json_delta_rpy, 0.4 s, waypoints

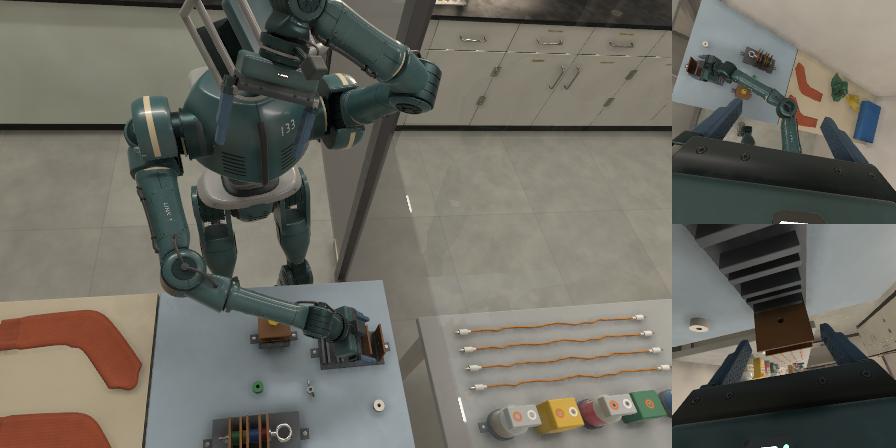R 521 170 78, 13 66 -74, -98 21 1, 96. L 342 -48 654, 43 -35 -83, -13 -93 33, 110. Base. Camera 805 -149 1153, -49 27 -83, 32 94 12

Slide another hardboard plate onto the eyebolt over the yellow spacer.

{"right": {"position": {"x": 0.3, "y": -0.3, "z": -16.4}, "rotation": {"roll": 0.0, "pitch": -0.1, "yaw": 0.1}, "grip": 0.79}, "left": {"position": {"x": -0.2, "y": -0.1, "z": 0.2}}, "base": {"forward": -0.1, "left": 0.0, "turn_left": 0.0}}
